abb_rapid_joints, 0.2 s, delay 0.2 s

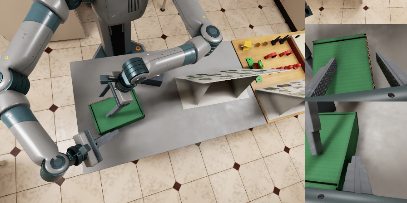R joints 81 49 -80 66 134 -87 -70, 668 -281 55, -16 76 -63, 97 2 -23, 0. L joints 92 -1 -84 88 92 -64 -3, 542 -272 96, 0 -53 -85, -100 2 -1, 91. Torso joints 546. Base. Camera 757 -247 769, -20 25 -95, 43 89 14
T_ROB_R: MoveAbsJ [81.0,48.9,-79.6,66.2,134.2,-86.7,-69.6], vmax, fine, tool0;
T_ROB_R: g_MoveTo 0.0;
T_ROB_L: MoveAbsJ [92.1,-0.8,-83.7,87.8,92.3,-64.3,-2.6], vmax, fine, tool0;
T_ROB_L: g_MoveTo 90.6;
Set_torso [545.7];
Set_base [0.0,0.0,0.0];

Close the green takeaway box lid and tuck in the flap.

T_ROB_R: MoveAbsJ [82.8,48.2,-79.7,64.8,134.1,-88.0,-68.9], vmax, fine, tool0;
T_ROB_R: g_MoveTo 0.2;
T_ROB_L: MoveAbsJ [92.5,0.4,-82.3,88.2,94.9,-65.5,-2.0], vmax, fine, tool0;
T_ROB_L: g_MoveTo 90.3;
Set_torso [547.4];
Set_base [-0.1,0.0,0.0];
